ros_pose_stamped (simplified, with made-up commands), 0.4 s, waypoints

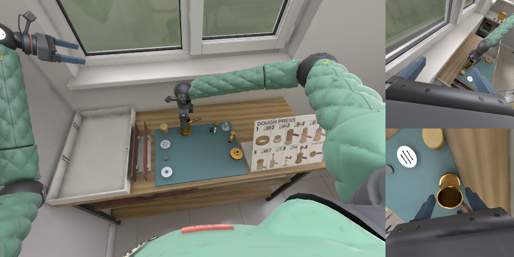R 732 -132 116, 0 0 -100, 95 -31 0, 72. L 867 253 484, 28 -81 -51, -95 -31 -2, 110. Camera 139 -18 850, 58 -15 -80, -25 -97 0
right_pose: {position: {x: 0.7315, y: -0.1318, z: 0.1157}, orientation: {x: 0.809, y: 0.588, z: 0.000, w: 0.000}}
right_gripper: {position: 0.0723}
left_pose: {position: {x: 0.8672, y: 0.2533, z: 0.4837}, orientation: {x: 0.701, y: -0.514, z: 0.405, w: 0.283}}
left_gripper: {position: 0.1100}

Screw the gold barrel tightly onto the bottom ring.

right_pose: {position: {x: 0.7316, y: -0.1314, z: 0.1157}, orientation: {x: 0.747, y: 0.665, z: 0.000, w: 0.001}}
left_pose: {position: {x: 0.8671, y: 0.2533, z: 0.4837}, orientation: {x: 0.701, y: -0.514, z: 0.406, w: 0.283}}
